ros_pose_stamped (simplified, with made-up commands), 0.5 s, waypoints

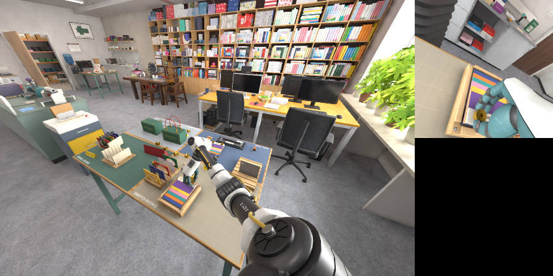R 481 -384 86, 0 0 -100, 0 100 0, 15, tips 16 29 125, 24 58 126, 6 61 125, -10 43 56, -22 42 51. Base. Head -46 32. Camera 56 -70 712, 59 -60 -54, -72 -70 0
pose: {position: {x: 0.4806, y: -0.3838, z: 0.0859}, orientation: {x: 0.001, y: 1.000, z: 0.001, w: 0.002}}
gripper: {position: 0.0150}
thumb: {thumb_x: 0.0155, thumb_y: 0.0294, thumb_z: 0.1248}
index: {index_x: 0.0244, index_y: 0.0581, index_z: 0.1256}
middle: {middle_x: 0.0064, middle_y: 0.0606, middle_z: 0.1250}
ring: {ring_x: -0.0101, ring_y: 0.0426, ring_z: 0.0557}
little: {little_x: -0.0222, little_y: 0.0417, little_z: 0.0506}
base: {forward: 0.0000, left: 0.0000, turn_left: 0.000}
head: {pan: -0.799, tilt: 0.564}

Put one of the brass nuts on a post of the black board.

pose: {position: {x: 0.4798, y: -0.3839, z: 0.0809}, orientation: {x: 0.001, y: 1.000, z: 0.001, w: 0.002}}
gripper: {position: 0.0006}
thumb: {thumb_x: 0.0183, thumb_y: 0.0444, thumb_z: 0.1208}
index: {index_x: 0.0224, index_y: 0.0499, index_z: 0.1228}
middle: {middle_x: 0.0060, middle_y: 0.0554, middle_z: 0.1230}
ring: {ring_x: -0.0106, ring_y: 0.0421, ring_z: 0.0564}
little: {little_x: -0.0217, little_y: 0.0418, little_z: 0.0509}
base: {forward: -0.0001, left: 0.0000, turn_left: 0.000}
head: {pan: -0.796, tilt: 0.564}
